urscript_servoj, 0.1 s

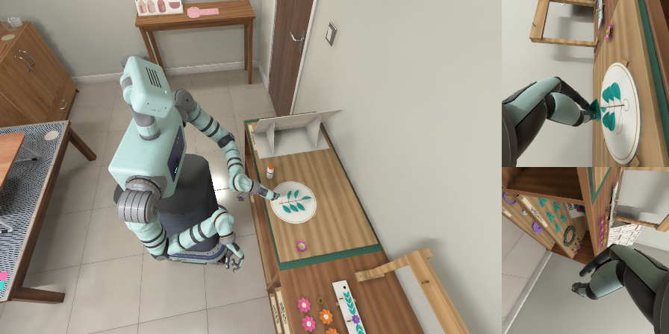R joints 0 12 -16 127 0 -130 45, 334 -347 62, -27 -72 -64, 95 -30 -7, 7, tips 13 26 104, 13 53 105, 5 37 62. L joints 41 11 -58 98 1 -95 57, 507 -17 82, 57 39 -72, -77 55 -32, 0, tips 13 -35 104, 14 -45 105, 5 -37 57. Torso joints 267. Base. Camera 410 -517 1065, -3 55 -83, 100 7 1
servoj([0.0027, 0.2144, -0.2776, 2.2216, -0.0058, -2.2653, 0.7935]) # right
rq_move(234) # right
set_thumb([0.013, 0.026, 0.104]) # right
set_index([0.013, 0.053, 0.105]) # right
set_middle([0.005, 0.037, 0.062]) # right
servoj([0.7207, 0.1871, -1.0065, 1.7057, 0.0234, -1.6560, 1.0024]) # left
rq_move(255) # left
set_thumb([0.013, -0.035, 0.104]) # left
set_index([0.014, -0.045, 0.105]) # left
set_middle([0.005, -0.037, 0.057]) # left
set_torso([0.267])
set_base([0.000, 0.000, 0.0000])

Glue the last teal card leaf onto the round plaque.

rq_move(232) # right
set_thumb([0.013, 0.025, 0.105]) # right
set_index([0.013, 0.054, 0.105]) # right
servoj([0.7602, 0.0613, -0.9472, 1.5227, 0.0471, -1.7683, 0.9853]) # left
rq_move(254) # left
set_thumb([0.014, -0.041, 0.102]) # left
set_index([0.014, -0.041, 0.104]) # left
set_base([0.000, 0.000, 0.0004])
